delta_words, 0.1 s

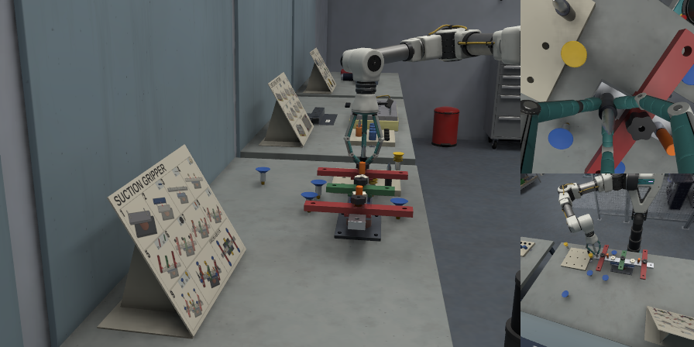R 305 469 1786, 0 100 -4, -18 -4 -98, 15, tips 0 -14 197, 12 8 198, -11 7 198. Base. Camera 603, 0 27 96, 100 0 0

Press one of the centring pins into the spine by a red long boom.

R up 2 tipaway 0 open 13t500526490i466480482m534481482 B500500500
